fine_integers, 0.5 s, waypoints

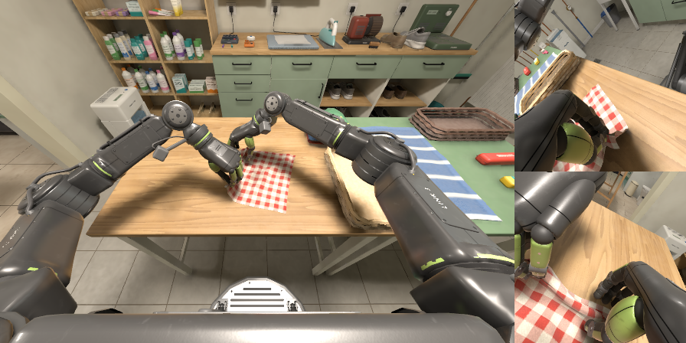R 537 57 40, -15 6 -99, 21 98 3, 31, tips 15 24 125, 21 70 126, 4 70 125, -13 71 121, -27 72 109. L 409 84 62, -2 -7 -100, 38 92 -7, 0, tips 13 -48 120, 19 -56 126, 4 -53 124, -13 -49 122, -28 -51 109. Base. Head 0 50. Camera 100 1 480, 64 0 -77, 0 -100 0
53714,5707,3993,-3050,-29666,-626,3082,1522,2406,12497,2073,7005,12571,416,6972,12491,-1275,7070,12130,-2705,7202,10914,40871,8427,6161,-6109,-30758,1127,0,1343,-4794,12043,1892,-5567,12567,385,-5287,12433,-1277,-4885,12180,-2796,-5057,10941,0,0,0,-14,8719

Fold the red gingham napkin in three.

53788,5754,2315,-3050,-29679,-625,3088,1521,2406,12396,2076,7015,12589,419,6981,12488,-1272,7078,12127,-2696,7210,10911,40878,8430,6158,-6105,-30754,1134,0,1893,-7097,10747,1979,-3533,11651,467,-4575,12114,-1274,-4957,12174,-2788,-5053,10942,10,1,0,-14,8719
